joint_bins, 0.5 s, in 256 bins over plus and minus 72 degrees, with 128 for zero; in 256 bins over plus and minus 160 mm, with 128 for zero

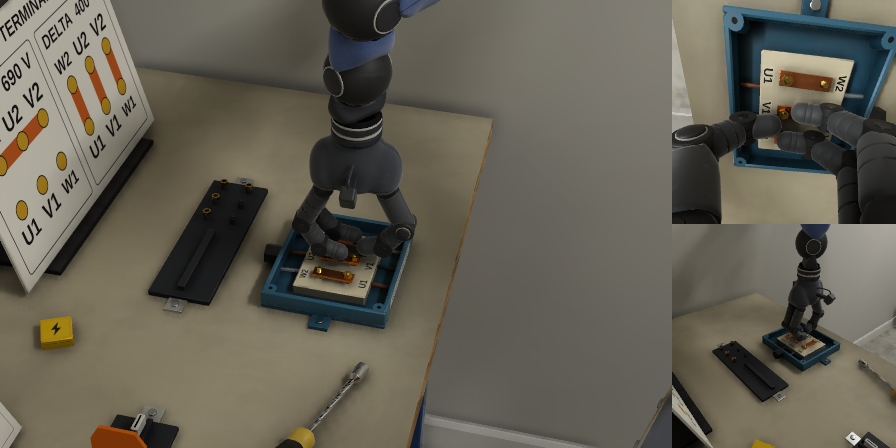R joints 110 38 -117 120 -72 5 140, 657 -195 837, 1 -4 -100, 88 47 -1, 2, tips 0 -14 160, 15 16 162, -15 4 157. Torso joints 592. Base. Camera -25 680 1718, 50 -62 -60, -77 -64 2

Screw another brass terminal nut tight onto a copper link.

131 128 123 129 134 127 38 12 128 129 127 128 125 127 128 134 130 128 128 128 128
